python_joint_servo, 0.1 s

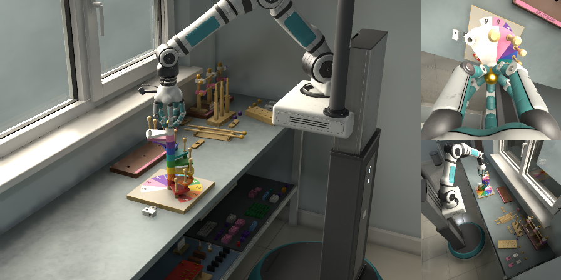R joints -42 33 92 0 55 167, 492 385 1017, -1 0 -100, -58 -81 1, 22, tips 0 -18 147, 17 -5 146, 11 15 147, -12 15 146, -17 -5 147. Torso joints 725. Base. Camera -553 2126 1865, 41 -81 -41, -89 -45 0
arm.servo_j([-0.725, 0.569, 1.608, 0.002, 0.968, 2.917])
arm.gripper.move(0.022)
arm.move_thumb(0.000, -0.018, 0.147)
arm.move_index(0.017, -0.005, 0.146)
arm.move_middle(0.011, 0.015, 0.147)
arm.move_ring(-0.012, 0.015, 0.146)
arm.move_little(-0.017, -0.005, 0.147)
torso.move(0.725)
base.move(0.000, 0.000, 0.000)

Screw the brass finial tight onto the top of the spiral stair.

arm.servo_j([-0.725, 0.568, 1.607, 0.001, 0.969, 2.914])
arm.gripper.move(0.008)
arm.move_thumb(0.000, -0.018, 0.146)
arm.move_index(0.016, -0.005, 0.146)
arm.move_middle(0.010, 0.014, 0.147)
arm.move_ring(-0.011, 0.014, 0.146)
arm.move_little(-0.016, -0.005, 0.147)
